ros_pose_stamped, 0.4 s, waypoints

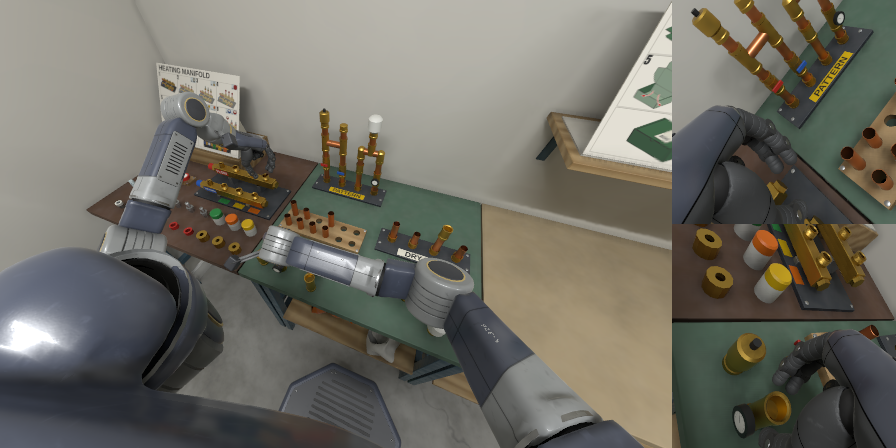R 360 318 865, 0 0 -100, 69 72 0, 39, tips 15 20 124, 24 74 125, 6 74 125, -10 40 66, -21 39 60. L 529 440 1024, 0 0 -100, -93 38 0, 31, tips 15 -24 124, 24 -70 125, 6 -70 125, -10 -40 66, -22 -39 60. Base. Head 22 51. Camera 104 32 1445, 59 23 -78, 37 -93 0
right_pose: {position: {x: 0.3604, y: 0.3178, z: 0.8648}, orientation: {x: 0.372, y: 0.928, z: -0.002, w: 0.001}}
right_gripper: {position: 0.0387}
right_thumb: {thumb_x: 0.0146, thumb_y: 0.0201, thumb_z: 0.1238}
right_index: {index_x: 0.0238, index_y: 0.0739, index_z: 0.1252}
right_middle: {middle_x: 0.0064, middle_y: 0.0737, middle_z: 0.1249}
right_ring: {ring_x: -0.0097, ring_y: 0.0399, ring_z: 0.0661}
right_little: {little_x: -0.0214, little_y: 0.0392, little_z: 0.0598}
left_pose: {position: {x: 0.5294, y: 0.4399, z: 1.0243}, orientation: {x: -0.557, y: 0.830, z: -0.002, w: 0.000}}
left_gripper: {position: 0.0310}
left_thumb: {thumb_x: 0.0147, thumb_y: -0.0239, thumb_z: 0.1242}
left_index: {index_x: 0.0241, index_y: -0.0696, index_z: 0.1248}
left_middle: {middle_x: 0.0064, middle_y: -0.0702, middle_z: 0.1253}
left_ring: {ring_x: -0.0097, ring_y: -0.0400, ring_z: 0.0656}
left_little: {little_x: -0.0216, little_y: -0.0392, little_z: 0.0599}
base: {forward: 0.0000, left: 0.0000, turn_left: 0.000}
head: {pan: 0.381, tilt: 0.884}

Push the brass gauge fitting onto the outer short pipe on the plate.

right_pose: {position: {x: 0.3604, y: 0.3178, z: 0.8647}, orientation: {x: 0.365, y: 0.931, z: -0.001, w: -0.001}}
right_gripper: {position: 0.0209}
right_thumb: {thumb_x: 0.0151, thumb_y: 0.0277, thumb_z: 0.1238}
right_index: {index_x: 0.0238, index_y: 0.0669, index_z: 0.1252}
right_middle: {middle_x: 0.0064, middle_y: 0.0667, middle_z: 0.1249}
right_little: {little_x: -0.0211, little_y: 0.0393, little_z: 0.0592}
left_pose: {position: {x: 0.5293, y: 0.4399, z: 1.0244}, orientation: {x: -0.557, y: 0.830, z: -0.002, w: 0.000}}
left_gripper: {position: 0.0311}
left_thumb: {thumb_x: 0.0148, thumb_y: -0.0238, thumb_z: 0.1242}
left_index: {index_x: 0.0241, index_y: -0.0697, index_z: 0.1248}
left_middle: {middle_x: 0.0063, middle_y: -0.0702, middle_z: 0.1252}
left_ring: {ring_x: -0.0098, ring_y: -0.0398, ring_z: 0.0661}
left_little: {little_x: -0.0214, little_y: -0.0388, little_z: 0.0591}
base: {forward: -0.0001, left: 0.0002, turn_left: 0.000}
